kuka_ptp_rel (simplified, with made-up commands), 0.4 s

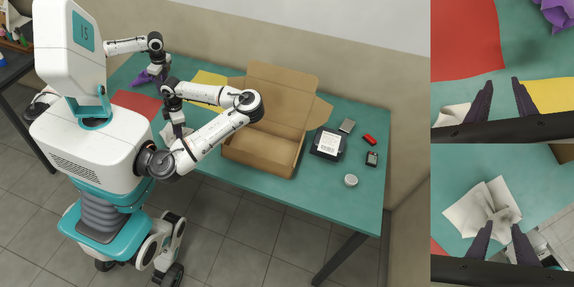R joints 113 36 -103 128 -75 79 -47, 322 -113 72, 0 0 -100, -71 -71 0, 40. L joints 96 17 -89 73 94 -95 -33, 536 77 83, 1 0 -100, 100 1 1, 39. Torso joints 258. Base. Camera -360 -579 1018, 58 25 -77, 40 -91 1

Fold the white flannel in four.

R: PTP_REL {A1 0.18, A2 2.40, A3 -1.66, A4 -2.34, A5 -0.57, A6 0.20, A7 11.56}
L: PTP_REL {A1 -0.76, A2 -0.47, A3 0.73, A4 9.22, A5 -0.09, A6 0.41, A7 9.70}
